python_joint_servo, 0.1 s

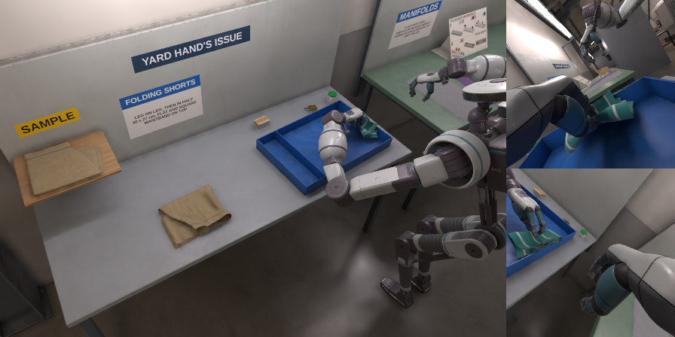R joints 143 82 -108 138 -111 67 -129, 560 -292 1045, 0 -1 -100, 98 19 0, 47, tips 22 24 153, 30 92 155, 6 92 155. L joints 71 40 -45 98 113 -58 -61, 683 19 901, 1 -55 -83, 0 83 -55, 0, tips 22 -46 153, 31 -64 155, 5 -64 154. Torso joints 417. Base. Camera -320 1522 2328, 54 -41 -73, -58 -81 2
right.servo_j([2.495, 1.425, -1.876, 2.412, -1.934, 1.164, -2.260])
right.gripper.move(0.047)
right.move_thumb(0.022, 0.024, 0.153)
right.move_index(0.030, 0.092, 0.155)
right.move_middle(0.006, 0.092, 0.155)
left.servo_j([1.233, 0.694, -0.789, 1.717, 1.977, -1.010, -1.063])
left.gripper.move(0.000)
left.move_thumb(0.022, -0.046, 0.153)
left.move_index(0.031, -0.064, 0.155)
left.move_middle(0.005, -0.064, 0.154)
torso.move(0.417)
base.move(0.000, 0.000, 0.000)

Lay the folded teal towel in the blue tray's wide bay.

right.move_thumb(0.021, 0.024, 0.153)
right.move_middle(0.006, 0.093, 0.155)
left.servo_j([1.222, 0.708, -0.785, 1.707, 1.977, -1.026, -1.084])
left.move_thumb(0.026, -0.081, 0.138)
left.move_index(0.028, -0.040, 0.143)
left.move_middle(0.006, -0.053, 0.148)
